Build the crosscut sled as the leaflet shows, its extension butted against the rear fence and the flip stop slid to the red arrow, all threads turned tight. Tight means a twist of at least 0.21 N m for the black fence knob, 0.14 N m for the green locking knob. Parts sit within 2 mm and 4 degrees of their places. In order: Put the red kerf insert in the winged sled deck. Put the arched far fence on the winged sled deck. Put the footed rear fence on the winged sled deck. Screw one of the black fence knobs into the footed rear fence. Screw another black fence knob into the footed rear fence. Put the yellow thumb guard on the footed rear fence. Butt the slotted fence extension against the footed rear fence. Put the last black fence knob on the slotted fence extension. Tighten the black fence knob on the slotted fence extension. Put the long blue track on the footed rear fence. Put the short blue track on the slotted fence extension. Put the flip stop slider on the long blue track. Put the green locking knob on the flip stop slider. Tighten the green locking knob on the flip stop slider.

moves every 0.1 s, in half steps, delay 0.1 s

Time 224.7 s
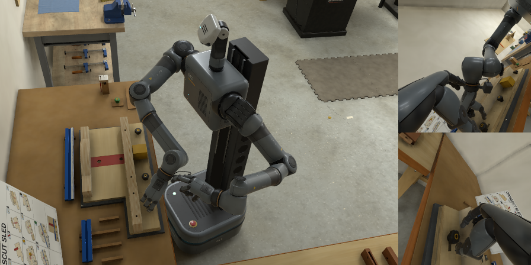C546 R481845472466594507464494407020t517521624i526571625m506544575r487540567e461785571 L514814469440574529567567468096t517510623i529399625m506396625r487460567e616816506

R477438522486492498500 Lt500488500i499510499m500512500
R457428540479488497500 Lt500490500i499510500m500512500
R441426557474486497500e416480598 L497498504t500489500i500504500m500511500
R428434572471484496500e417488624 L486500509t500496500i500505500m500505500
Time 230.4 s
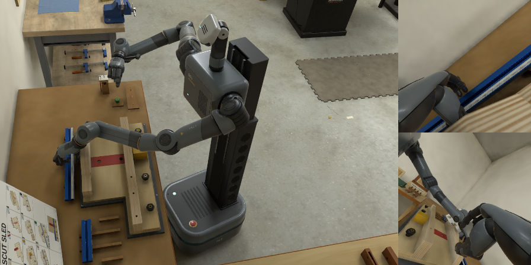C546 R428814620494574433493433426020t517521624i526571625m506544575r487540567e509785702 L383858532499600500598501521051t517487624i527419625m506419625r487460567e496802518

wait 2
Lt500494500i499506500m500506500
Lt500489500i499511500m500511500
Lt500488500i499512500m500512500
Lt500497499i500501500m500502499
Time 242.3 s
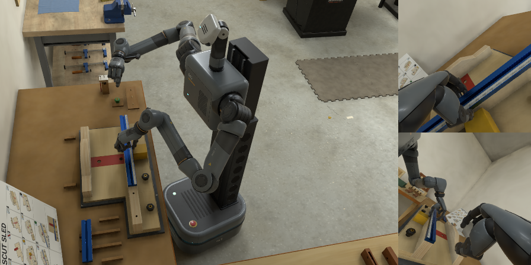C546 R428814620494574433493433426020t517521624i526571625m506544575r487540567e509785702 L448841541499600501598501521031t517477623i526429624m506429624r486457556e534818482

L501500497t500501500i500499500m500499500
Lt500501500i500498500m500498500
Lt500502500i500498500m500498500
Lt500507500i501493500m500493500r500501503
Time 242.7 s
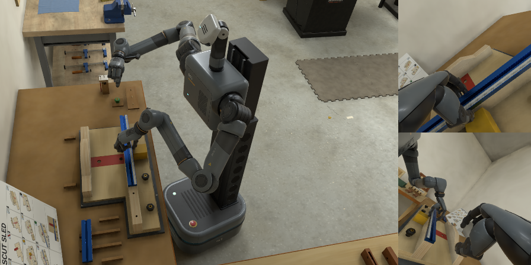C546 R428814619494574433493433426020t517521624i526571625m506544575r487540567e509785702 L448841541500600501598500521036t517480623i526427624m506427624r486457556e534818482

L500496500m500494500r500502506
L500480500t500504500i500496500r500502508
L500466500r500501506
L500474500r500500504
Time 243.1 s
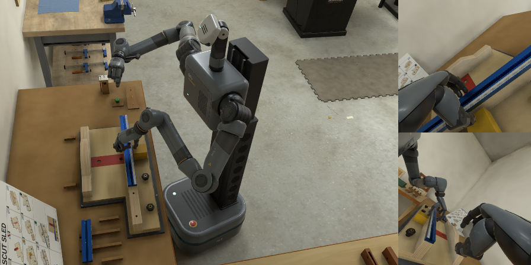C546 R428814619494574433493433426020t517521624i526571625m506544575r487540567e509785702 L448839540500600501598500521048t517486623i526421624m506421624r487459562e533818482

L501490502r500500503
hold
hold
hold
R497498499498502501500
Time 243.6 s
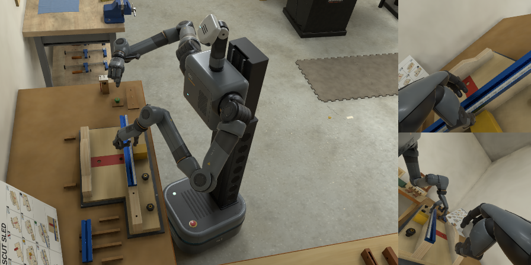C546 R428814619494574433493433426020t517521624i526571625m506544575r487540567e509785702 L448835541500600501598500521048t517486623i526421625m506421624r487460567e532817482

R492494497495504503500
R487486495492506506500e500500500
R478480495488512508500e504500500
R471474494483518510500e508510498
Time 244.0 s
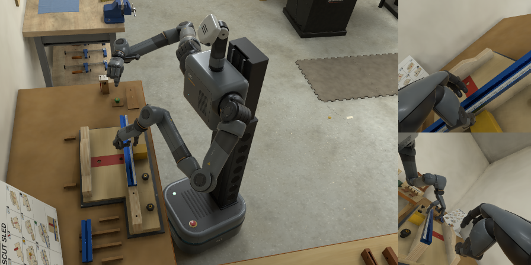C546 R426813619490572431492430429020t517521624i526571625m506544575r487540567e509786702 L448835541500600501598500521048t517486623i526421625m506421624r487460567e532817482

R463470498479522512500e507516497
R454470502479528512500e510514497
R448470507478532510500e509518496
R444476513477536509500e511520495
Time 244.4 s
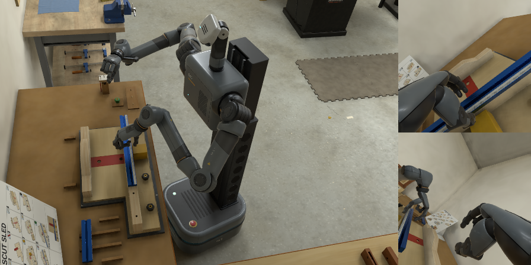C546 R417806618472560425488420441020t517521624i526571625m506544575r487540567e510788701 L448835541500600501598500521048t517486623i526421625m506421624r487460567e532817482

R441486521480542505500e515520495
R441500526485544501500e514524493
R445516529488544493500e516526492
R451536528493542486500e515528490
